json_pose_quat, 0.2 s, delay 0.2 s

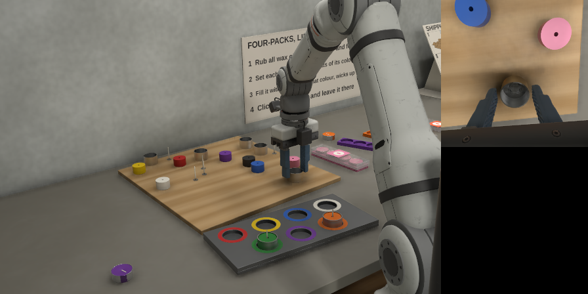R 564 -179 40, 0 0 -100, 0 -100 0, 48. Base. Camera -315 558 529, 81 -48 -35, -53 -84 -6
{"arm": {"position": [0.564, -0.179, 0.040], "rotation": [0.000, -1.000, 0.001, 0.000], "gripper": 0.048}, "base": [0.000, 0.000, 0.000]}

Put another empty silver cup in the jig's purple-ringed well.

{"arm": {"position": [0.565, -0.179, 0.041], "gripper": 0.042}}
